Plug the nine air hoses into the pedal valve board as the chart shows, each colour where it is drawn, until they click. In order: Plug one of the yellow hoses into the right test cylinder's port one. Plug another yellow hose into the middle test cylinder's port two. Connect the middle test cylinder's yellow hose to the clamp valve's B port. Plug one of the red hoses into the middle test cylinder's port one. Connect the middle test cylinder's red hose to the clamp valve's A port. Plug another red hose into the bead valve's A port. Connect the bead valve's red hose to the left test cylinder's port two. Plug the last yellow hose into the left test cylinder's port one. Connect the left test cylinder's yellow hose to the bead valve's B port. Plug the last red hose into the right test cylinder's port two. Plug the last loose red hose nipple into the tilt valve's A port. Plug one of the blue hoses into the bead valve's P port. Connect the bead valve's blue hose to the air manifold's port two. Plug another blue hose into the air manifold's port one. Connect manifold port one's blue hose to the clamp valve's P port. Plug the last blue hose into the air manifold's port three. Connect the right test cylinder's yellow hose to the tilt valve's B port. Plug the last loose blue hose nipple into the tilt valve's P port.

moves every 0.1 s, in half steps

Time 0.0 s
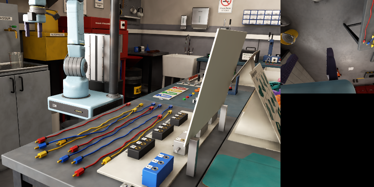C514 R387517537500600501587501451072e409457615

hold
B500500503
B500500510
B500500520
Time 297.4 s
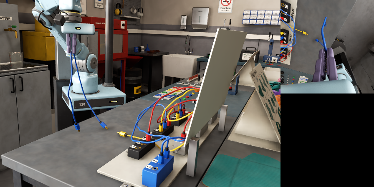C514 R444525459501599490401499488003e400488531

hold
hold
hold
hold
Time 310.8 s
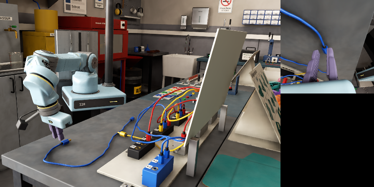C514 R435595442513597520417500556018e402541509

hold
R500500500500500500500
hold
hold
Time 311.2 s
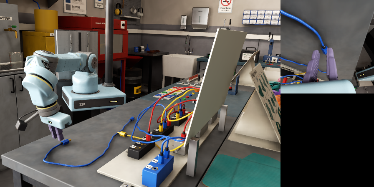C514 R435595442513597520417500556018e402541509

R504506502
R506514501
R505520503
R505520503
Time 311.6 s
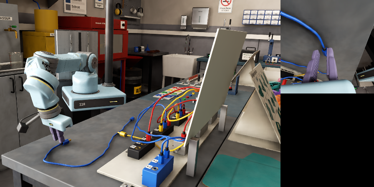C514 R436597442513597520417500556018e402543509

R503516504
R503512504
hold
R500502500
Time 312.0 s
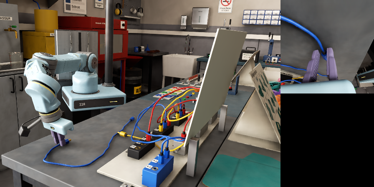C514 R436600443513597520417500556018e401544509

hold
hold
R503502499
hold
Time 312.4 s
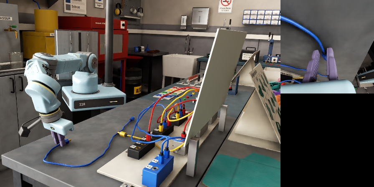C514 R436600443513597520417500556018e402544509

R504502497
R503502499
hold
R500500500
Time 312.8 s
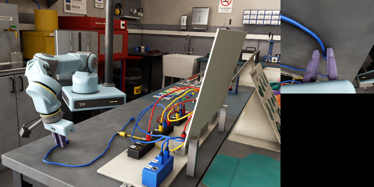C514 R437601442513597520417500556018e402544509

hold
hold
R500500500500498500482
hold
R500500500500500500500
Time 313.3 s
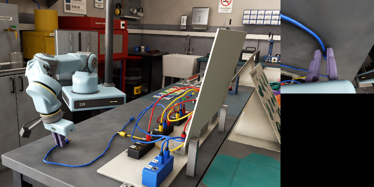C514 R437600442513597520416500555009e403544509

hold
hold
hold
hold
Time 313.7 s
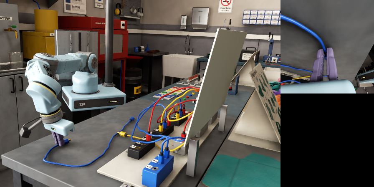C514 R437600442513597520417500555007e403544509

hold
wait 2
R500480500495496504500
R501456498489492508500
R504432497481488510500
